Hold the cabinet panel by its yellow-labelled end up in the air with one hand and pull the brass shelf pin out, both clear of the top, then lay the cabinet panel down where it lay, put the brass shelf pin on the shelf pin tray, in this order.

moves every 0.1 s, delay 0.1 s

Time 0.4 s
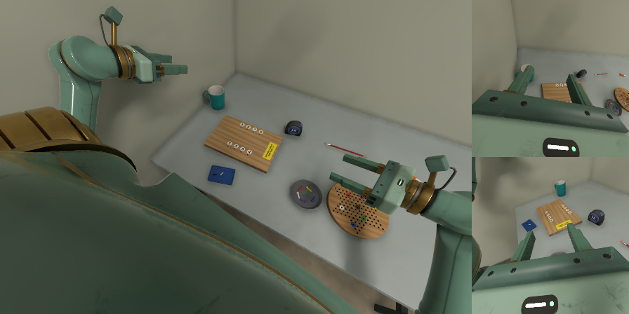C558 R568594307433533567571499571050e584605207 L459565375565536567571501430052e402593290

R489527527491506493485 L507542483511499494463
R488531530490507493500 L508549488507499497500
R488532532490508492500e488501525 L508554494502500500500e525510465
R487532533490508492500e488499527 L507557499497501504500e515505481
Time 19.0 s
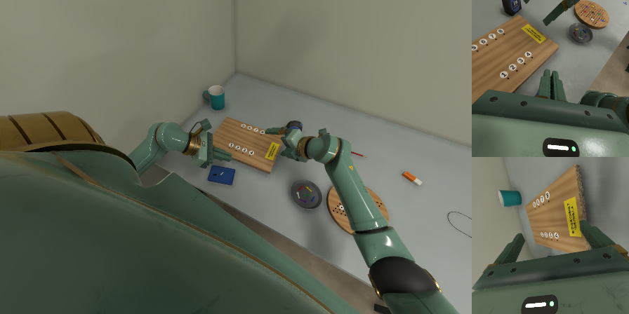C558 R540622348453564561559574468110e577595245 L494623329578562509511500401003e405598273

R525466485500505501500 L479527481500488499500e505491445
R522472486500504501500 L484521485500490499500
R516481489500503500500 L489515490500494499500
R510487493500502500500 L493509494500496500500
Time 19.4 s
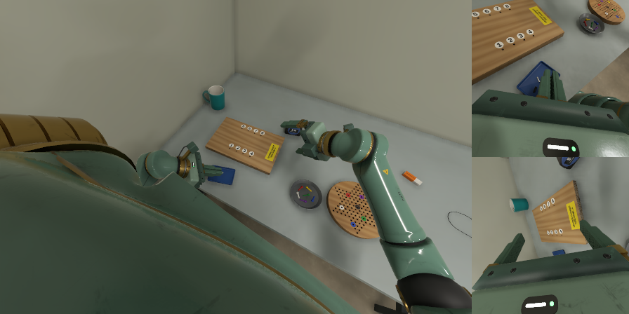C558 R549609342457564564556574464110e587593239 L486633322577560522527500404003e407595249

R505494497
hold
hold
L500500500
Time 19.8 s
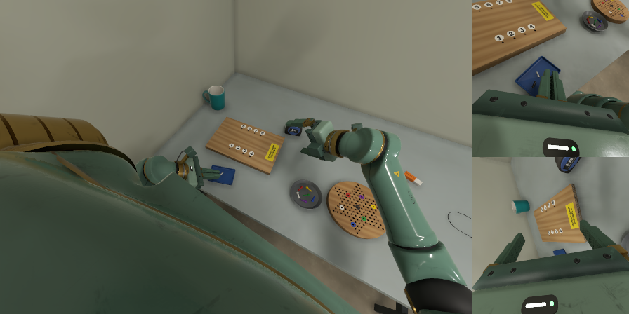C558 R551606341458564565556574463110e589592238 L485634321576560524529500404003e407593245

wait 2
R500500500
R500501501 L501500500
hold
L500500500
hold
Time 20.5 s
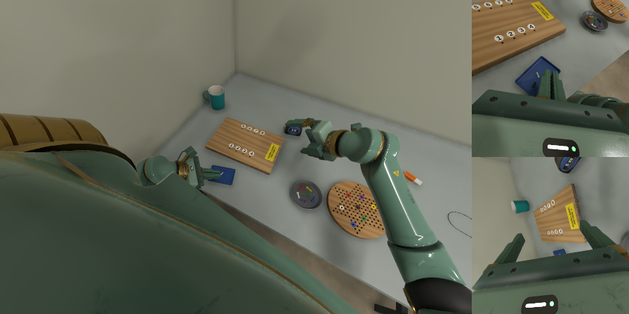C558 R551607341458564565556574463110e589592238 L485635321576560523529500404003e408594245

hold
L503502502
L506506503
L511510505
L514513506
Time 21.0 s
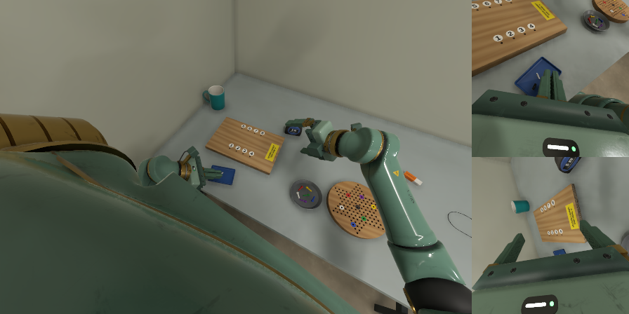C558 R551607341458564565556574463110e589592238 L487637322576560523529500404003e408595246

L511514505500499500500
L506512503
L502509501
L500506500
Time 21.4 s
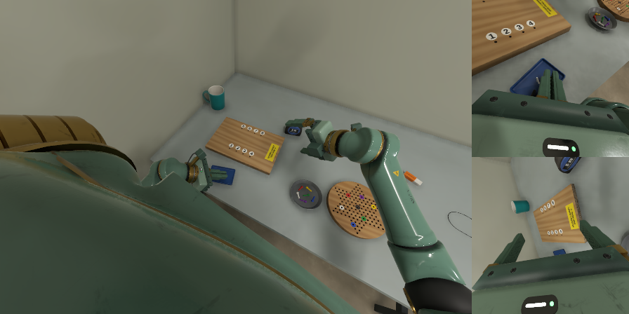C558 R551607341458564565556574463110e589592238 L491642324576560524530500405003e412598249

hold
L500501499
hold
hold
L500499500500500499512
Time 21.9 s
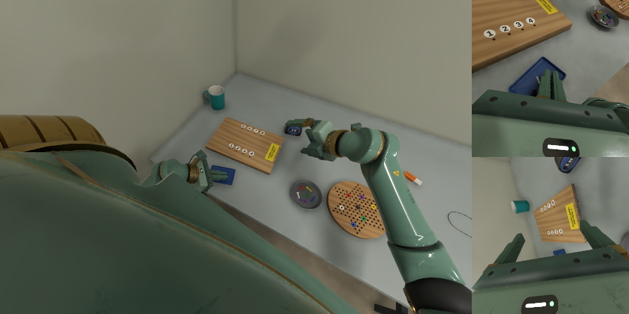C558 R551607341458564565556574463110e589592238 L491643324576560524530500405003e413599249

hold
hold
hold
hold
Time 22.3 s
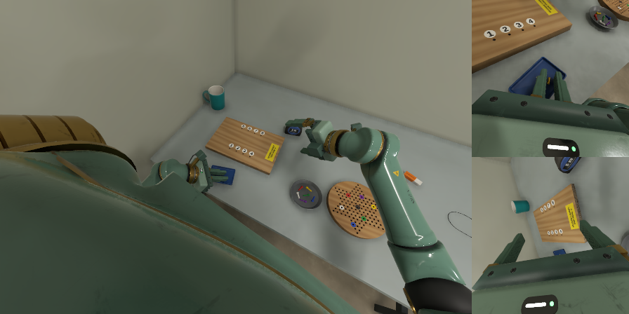C558 R551607341458564565556574463110e589592238 L491643324577560524530500405015e413599249

L500495500
L499488500
L496478499
L492470498e491492496
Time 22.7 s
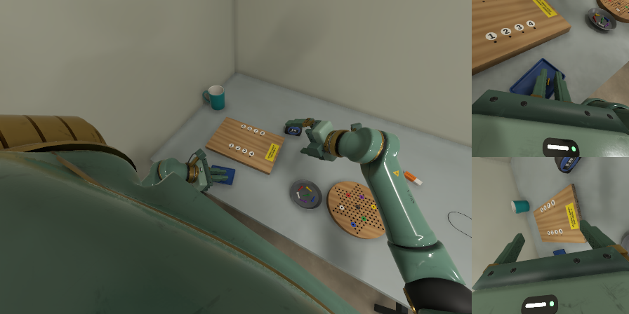C558 R551607341458564565556574463110e589592238 L491641324577560524530500405015e412598249

L487464496e487488494
L483462494500500501500e483485494
L484465495
L487471496
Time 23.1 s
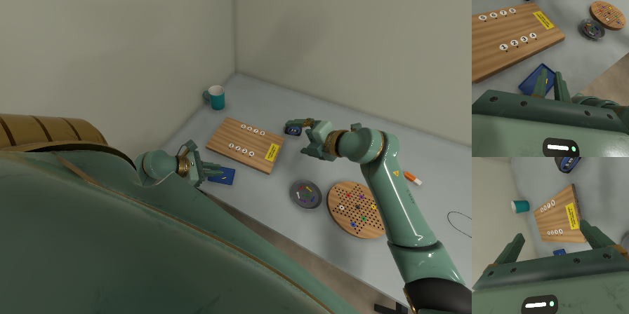C558 R551607341458564565556574463110e589592238 L486627322576560524530500405015e407593247

L491479497
L495487498
L498494499
hold
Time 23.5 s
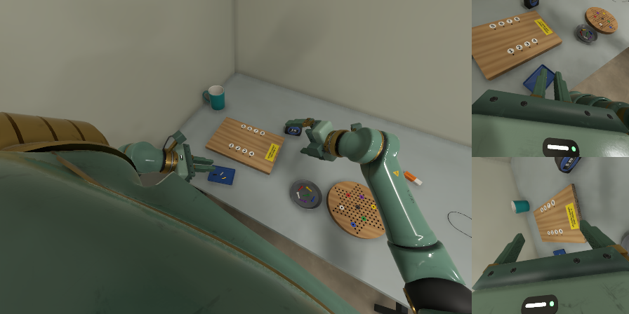C558 R551607341458564565556574463110e589592238 L482618321576561524530500405015e402589246

hold
hold
hold
hold
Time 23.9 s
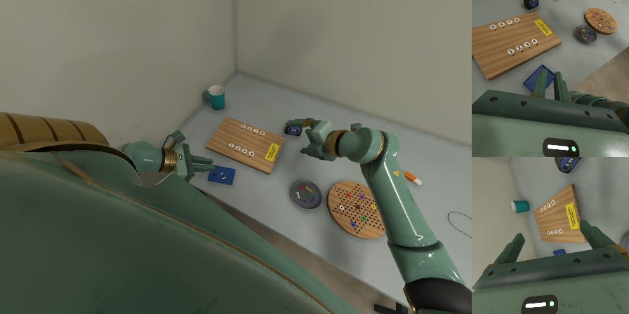C558 R551607341458564565556574463110e589592238 L481617320576560524530500405015e402589246

hold
hold
hold
hold
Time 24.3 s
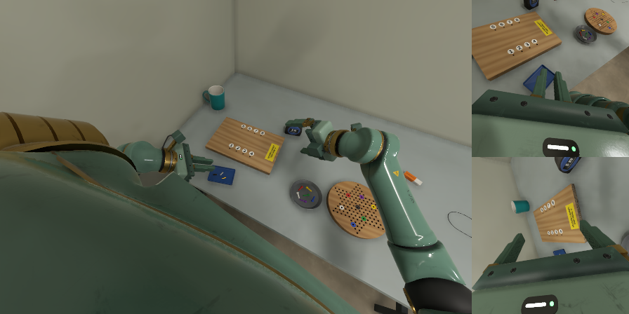C558 R551607341458564565556574463110e589592238 L482617320576560524530500405015e402589246

done
